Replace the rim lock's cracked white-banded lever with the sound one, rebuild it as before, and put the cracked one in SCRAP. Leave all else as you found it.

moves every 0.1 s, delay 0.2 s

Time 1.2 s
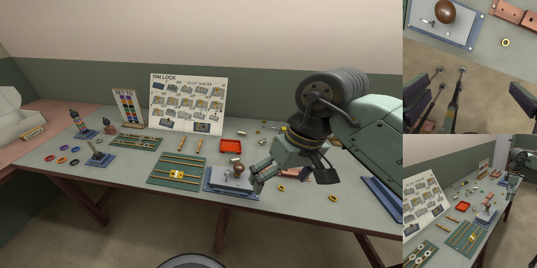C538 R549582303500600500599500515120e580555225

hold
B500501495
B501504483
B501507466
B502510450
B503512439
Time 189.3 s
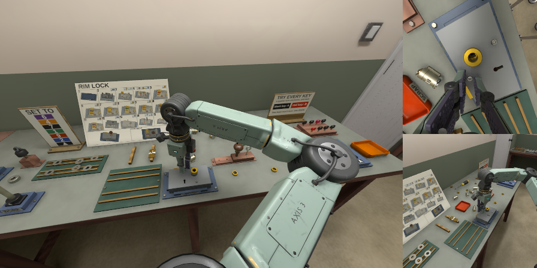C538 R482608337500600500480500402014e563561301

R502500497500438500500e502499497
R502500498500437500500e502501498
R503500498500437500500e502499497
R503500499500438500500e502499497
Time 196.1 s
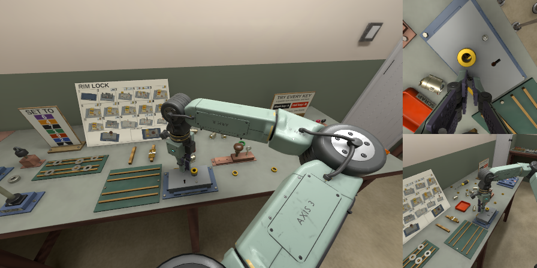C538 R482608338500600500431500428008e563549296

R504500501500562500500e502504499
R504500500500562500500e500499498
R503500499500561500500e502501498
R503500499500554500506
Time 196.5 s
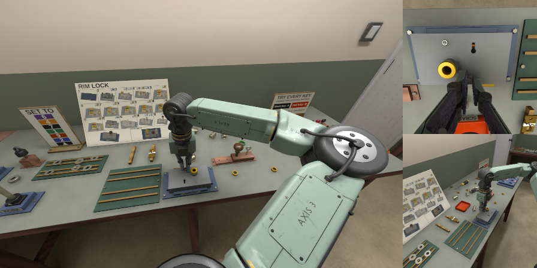C538 R484608339499600500400499497008e563550296

R501499500500512500500
R498499501500468499500
R496500502500443500500e499525514
R496501502500439500500e499527514
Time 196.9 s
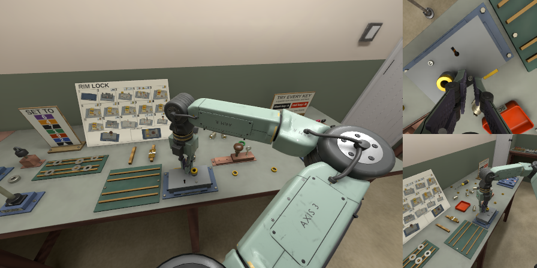C538 R484607339500600500404500529014e564551296

R496501500500438500500
R497500497500440500500
R498500496500439500500e498505503
R498500496500439500500e498502502
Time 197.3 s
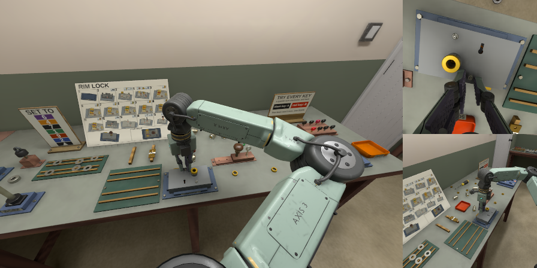C538 R483608339500600500412500453014e564559300

R498500497500438500500e500496499
R499500497500439500500e500500500
R501500497500439500500e501500499
R501500497500439500500e501501499
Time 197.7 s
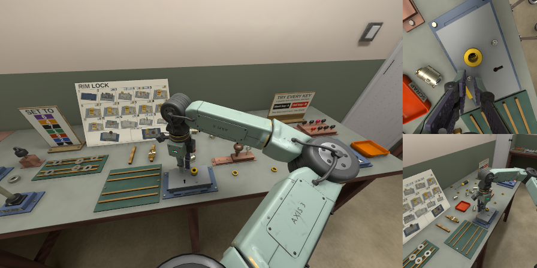C538 R482608337500600500480500402014e563561301

R501500497500438500500e502497497
R502500497500439500500e502498497
R503500498500439500500e502504499
R503500499500438500500e503501497
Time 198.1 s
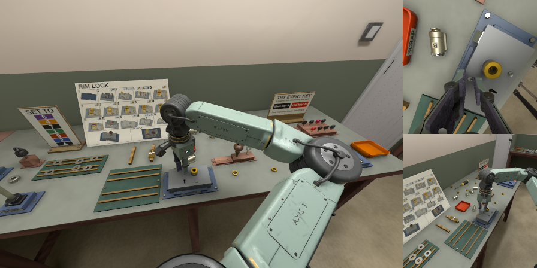C538 R482608336500600500564500423014e564561300

R503500501500440500500e502501498
R503500501500440500500e501496497
R503500501500438500500
R503500500500447500493
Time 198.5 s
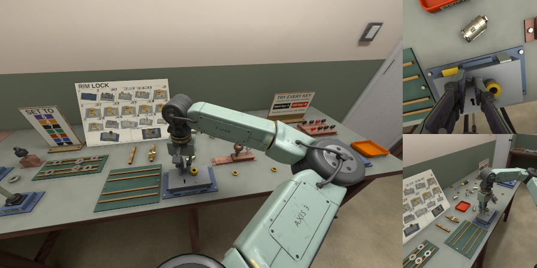C538 R484608336500600500599500512014e565561299

R500500499500488500500
R498500498500533500500e500484495
R497500499500557500500
R497500499500562500500
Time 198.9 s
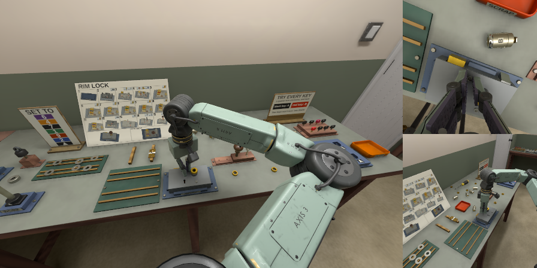C538 R484608336500600500594500533009e565561298

R497500500500562500497
R497500501500562500500
R497500502500562500500e495485498
R498500502500562500500e495491500
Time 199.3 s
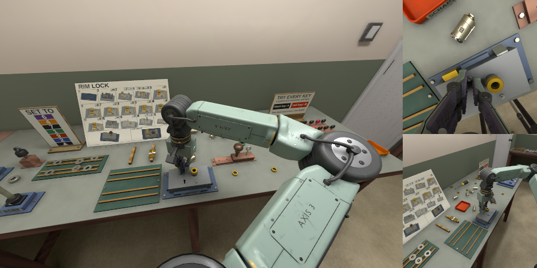C538 R483608336500600500590500457008e564554296

R498500503500561500500e498501503
R499500503500560500500e498498501
R499500503500561500500e500502502
R500500503500561500500e499497500
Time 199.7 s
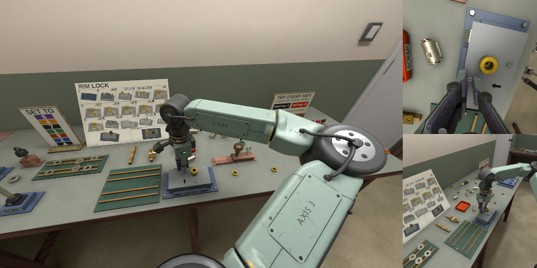C538 R482608337500600500512500401008e563549296

R501500503500562500500e501502501
R502500503500562500500e500497498
R502500503500561500500e502502499
R503500502501562500500e502501498
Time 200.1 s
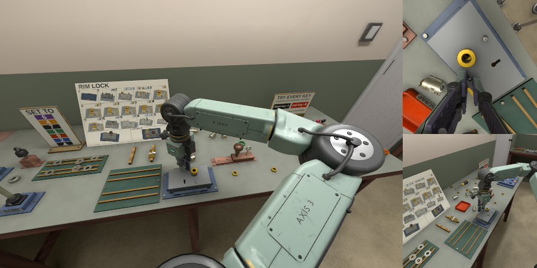C538 R483608338500600499431500428008e563549296

R503500502501561500500e503504499
R503500501500561500500e502499497
R503500500500561500500e502500497
R503500500500553500505
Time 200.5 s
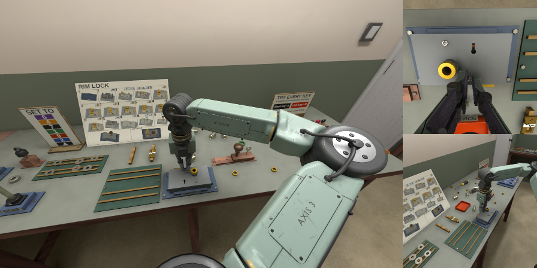C538 R484608339500600500400500498008e563550296

R501500501500512500500
R499500502500468500500e501516508
R496500502500444500500
R496500501500438500500
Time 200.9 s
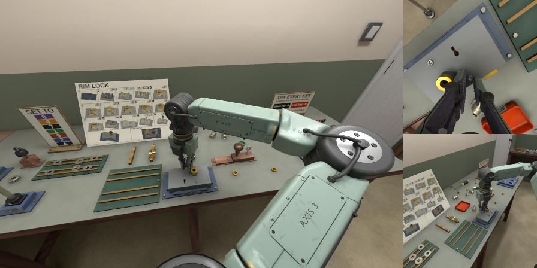C538 R484608339500600500405500530013e564551296

R496500499500438500500
R497500497500438500500
R497500497501438500500e499506503
R498501496500438500500
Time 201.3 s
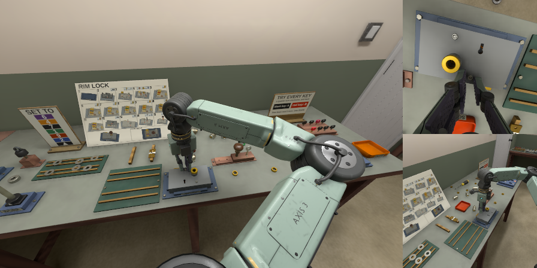C538 R483608339500600500417499444013e564561300

R499500496500438500500e500497499
R499500497500438500500e501499499
R500500497500439500500e500498499
R500500497500439500500e501500499
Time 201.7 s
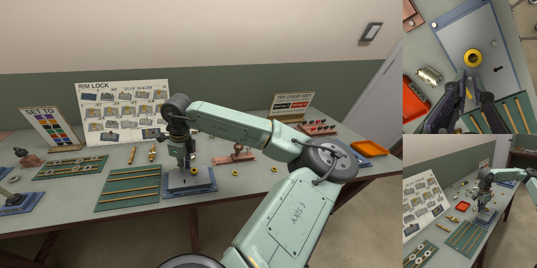C538 R482608337500600500492500400013e564561300

R502500497500438500500e502504499
R502500497500440500500e503500497
R502501498500439500500e502501498
R503500499500438500500e502496496
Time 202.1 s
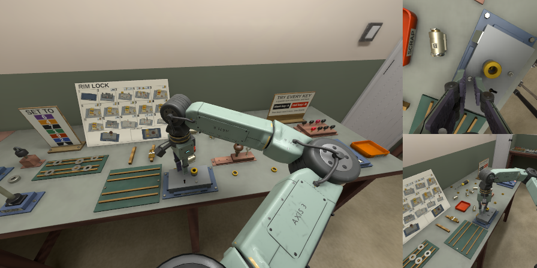C538 R483608336500600500571500430013e564561300

R503500500500437500500e502501498
R503500501500439500500e502497497
R503500501500438500500
R504500500500443500500
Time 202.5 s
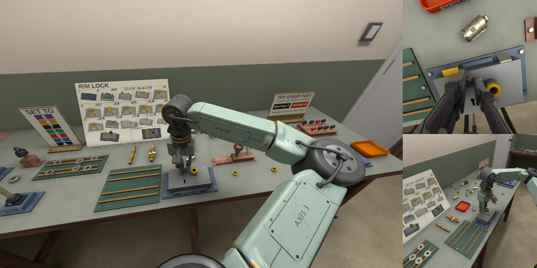C538 R484608336500600500599500513013e565561299

R502500500500463500500e501511502
R501500500500485500500
hold
hold
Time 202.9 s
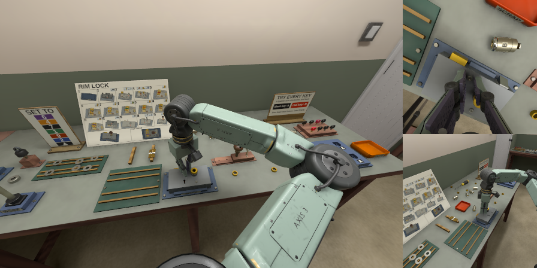C538 R485608336500600500579500562013e565565299

R499500499500525499487
R497500499500550499500
R497500499500561500500
R497500500500559501500
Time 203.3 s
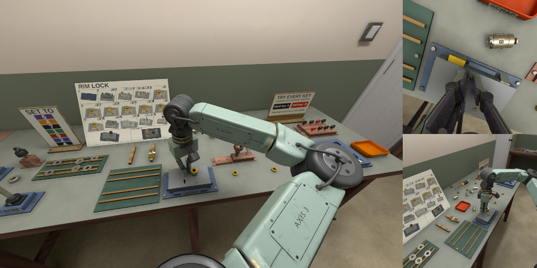C538 R484608336500600500590500543009e565563299

R498500500500545500500
R499500500500529500500
R499500500500522500500
R499500501500521500500
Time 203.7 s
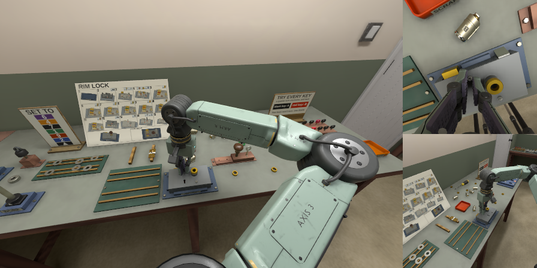C538 R483608336500600500596500471008e565555297

R499500501500520500500e497488497
R499500501500522500500
R499500501500536500500e497495500
R498500502500549500500e498498501
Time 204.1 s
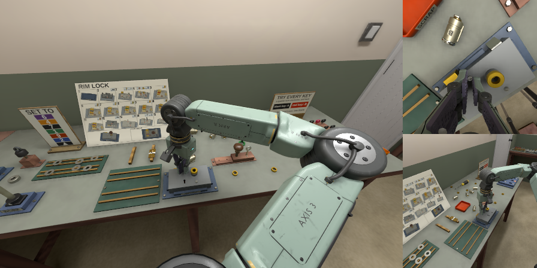C538 R483608336500600500580500440007e564549295

R499500502500542500500e497497501
R499500502500530500500e499504503
R500500501500522500500e500508504
R500500501500521500500
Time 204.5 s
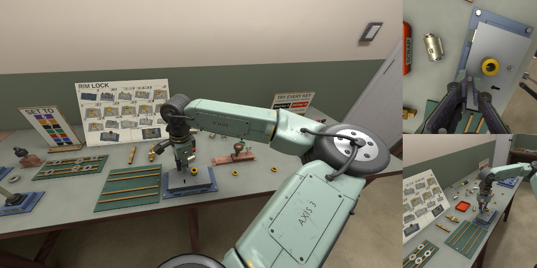C538 R482608337500600500538500408007e563549296

R500500501500520500500
R500500501500522500500
R500500502500537500500e499502502
R501500503500552500500e499500501
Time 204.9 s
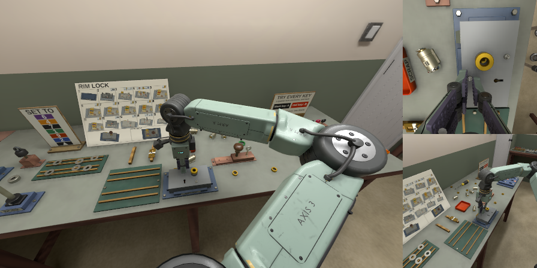C538 R482608337500600500508500400007e563549296

R501500503500558500500e499502502
R502500503500561500500e499501501
R503500503500562500500e501504501
R500500500500492500500e500500500
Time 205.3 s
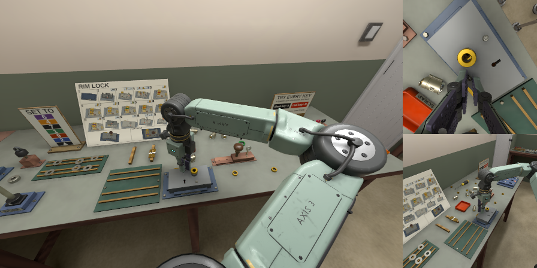C538 R483608338500600500440500420007e563549296

hold
hold
hold
R500500500
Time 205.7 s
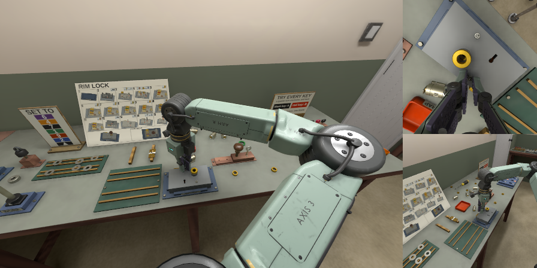C538 R483608338500600500436500423008e563550296

R500500500500503500500
R501500501500521500500e500500500
R502500502500541499500e501501500
R502500501500535499500
R501500501501514500510
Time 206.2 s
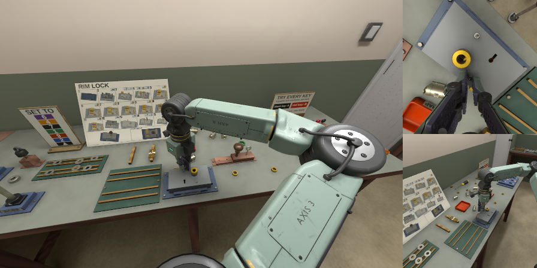C538 R483608338500600500422500437008e563550296

R500500500501503500506
hold
hold
hold
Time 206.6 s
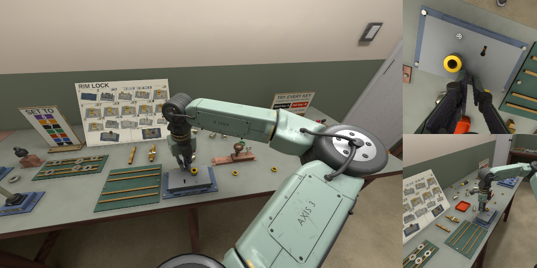C538 R483608339500600500410500456011e563549296

hold
R500489500
R501477500500499500500
R506465502500496500500
R514462505499492500500
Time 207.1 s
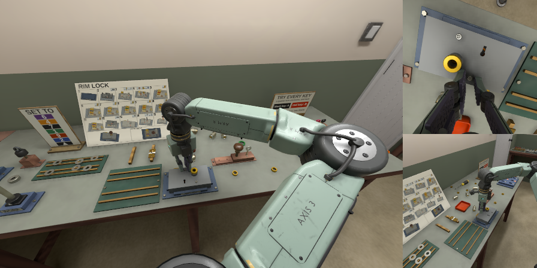C538 R483606338500600500410500456014e563548296

R529471510499485500500
R542487514500478500503
R550497516500474500500
R550500516500473499504e518519484
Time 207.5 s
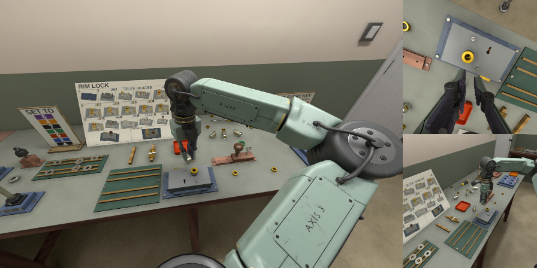C538 R489592341500600500416500445014e564546292

R550501516500472499500e514506480
R550500517500472499500e511499479
R550500517500472499500e509502483
R549501516500473500503e507498484
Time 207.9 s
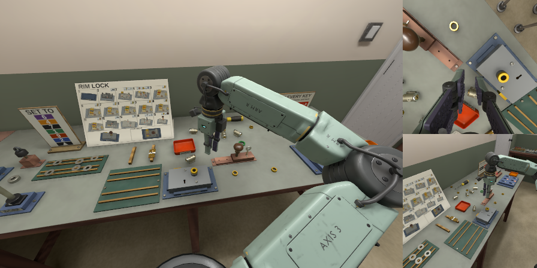C538 R513592348500600500448500415018e573552282

R551501516500472500500e506500487
R551500516501472499500e505503491
R548503516501473499500e503500493
R543506515500476499500e502499495
